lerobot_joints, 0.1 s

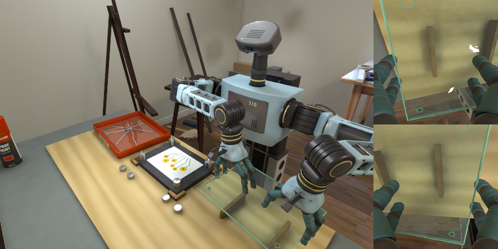R joints 106 -10 -89 71 -74 82 -4, 403 178 125, 1 19 -98, -8 -98 -19, 100, tips 18 -57 131, 19 59 131, -19 60 130, -19 -57 131. L joints 107 81 -91 105 -72 100 -66, 417 358 125, -1 -20 -98, -7 -98 20, 101, tips 19 57 131, 19 -60 131, -19 -60 131, -19 57 131. Torso joints 725. Base. Camera 871 495 613, -58 -67 -47, -75 66 -2
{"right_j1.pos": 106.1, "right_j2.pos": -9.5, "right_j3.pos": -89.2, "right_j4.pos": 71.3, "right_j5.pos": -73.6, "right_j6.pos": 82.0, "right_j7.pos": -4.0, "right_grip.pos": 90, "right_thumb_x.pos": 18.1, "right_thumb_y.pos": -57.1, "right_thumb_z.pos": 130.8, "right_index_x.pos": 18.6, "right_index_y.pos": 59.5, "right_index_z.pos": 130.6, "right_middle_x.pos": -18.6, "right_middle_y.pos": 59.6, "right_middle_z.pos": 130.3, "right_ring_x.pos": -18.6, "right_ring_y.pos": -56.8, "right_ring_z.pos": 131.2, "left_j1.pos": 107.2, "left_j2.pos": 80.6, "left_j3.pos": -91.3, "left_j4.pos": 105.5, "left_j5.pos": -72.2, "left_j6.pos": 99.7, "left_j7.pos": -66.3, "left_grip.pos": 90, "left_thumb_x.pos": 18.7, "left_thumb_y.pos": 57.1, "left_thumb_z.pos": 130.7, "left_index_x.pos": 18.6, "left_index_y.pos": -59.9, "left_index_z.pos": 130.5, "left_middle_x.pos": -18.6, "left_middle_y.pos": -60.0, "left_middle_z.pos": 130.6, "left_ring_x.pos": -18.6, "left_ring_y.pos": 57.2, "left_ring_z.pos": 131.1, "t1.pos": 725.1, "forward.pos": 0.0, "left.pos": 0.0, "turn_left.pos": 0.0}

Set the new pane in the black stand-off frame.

{"right_j1.pos": 106.1, "right_j2.pos": -9.8, "right_j3.pos": -89.0, "right_j4.pos": 71.0, "right_j5.pos": -73.6, "right_j6.pos": 81.7, "right_j7.pos": -4.0, "right_grip.pos": 76, "right_thumb_x.pos": 18.1, "right_thumb_y.pos": -57.1, "right_thumb_z.pos": 130.9, "right_index_x.pos": 18.6, "right_index_y.pos": 44.1, "right_index_z.pos": 133.6, "right_middle_x.pos": -18.6, "right_middle_y.pos": 42.6, "right_middle_z.pos": 133.2, "right_ring_x.pos": -18.6, "right_ring_y.pos": -56.3, "right_ring_z.pos": 131.4, "left_j1.pos": 107.2, "left_j2.pos": 80.5, "left_j3.pos": -91.1, "left_j4.pos": 105.7, "left_j5.pos": -71.7, "left_j6.pos": 99.6, "left_j7.pos": -66.0, "left_grip.pos": 77, "left_thumb_x.pos": 18.7, "left_thumb_y.pos": 57.2, "left_thumb_z.pos": 130.7, "left_index_x.pos": 18.6, "left_index_y.pos": -44.7, "left_index_z.pos": 133.4, "left_middle_x.pos": -18.6, "left_middle_y.pos": -43.7, "left_middle_z.pos": 133.5, "left_ring_x.pos": -18.6, "left_ring_y.pos": 57.5, "left_ring_z.pos": 131.0, "t1.pos": 725.1, "forward.pos": 0.0, "left.pos": 0.0, "turn_left.pos": 0.0}
